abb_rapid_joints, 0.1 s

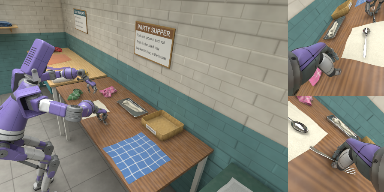R joints 126 63 -116 118 38 -50 73, 533 -229 16, 7 -1 -100, 99 9 7, 13, tips 15 32 124, 24 61 125, 7 60 125, -10 41 66. L joints 104 47 -68 84 85 -60 -13, 621 181 83, 0 0 -100, -70 71 0, 32, tips 14 -24 124, 24 -70 125, 6 -71 125, -10 -40 66. Torso joints 346. Base. Camera -11 -1414 937, 57 68 -46, 79 -61 7
T_ROB_R: MoveAbsJ [126.5,63.1,-116.3,118.3,38.3,-50.1,73.2], vmax, fine, tool0;
T_ROB_R: g_MoveTo 13.4;
T_ROB_R: Set_thumb [14.9,32.0,124.2];
T_ROB_R: Set_index [23.8,60.5,125.4];
T_ROB_R: Set_middle [6.8,60.3,125.1];
T_ROB_R: Set_ring [-9.9,40.6,66.3];
T_ROB_L: MoveAbsJ [104.3,47.1,-68.4,84.2,84.9,-60.5,-13.1], vmax, fine, tool0;
T_ROB_L: g_MoveTo 31.7;
T_ROB_L: Set_thumb [14.5,-23.6,124.1];
T_ROB_L: Set_index [23.8,-70.0,125.3];
T_ROB_L: Set_middle [6.3,-70.6,125.2];
T_ROB_L: Set_ring [-10.0,-40.2,65.9];
Set_torso [346.1];
Set_base [0.0,0.0,0.0];

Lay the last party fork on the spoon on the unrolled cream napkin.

T_ROB_R: MoveAbsJ [126.2,63.2,-116.3,118.2,37.9,-49.9,73.3], vmax, fine, tool0;
T_ROB_R: g_MoveTo 5.6;
T_ROB_R: Set_thumb [14.9,36.0,124.2];
T_ROB_R: Set_index [23.8,55.6,125.4];
T_ROB_R: Set_middle [5.8,55.3,125.1];
T_ROB_R: Set_ring [-9.9,40.6,66.4];
T_ROB_L: g_MoveTo 31.4;
T_ROB_L: Set_thumb [14.6,-23.5,124.1];
T_ROB_L: Set_index [23.7,-70.1,125.2];
T_ROB_L: Set_middle [6.3,-69.8,125.1];
T_ROB_L: Set_ring [-10.0,-40.3,65.3];
Set_base [0.0,-0.1,0.0];
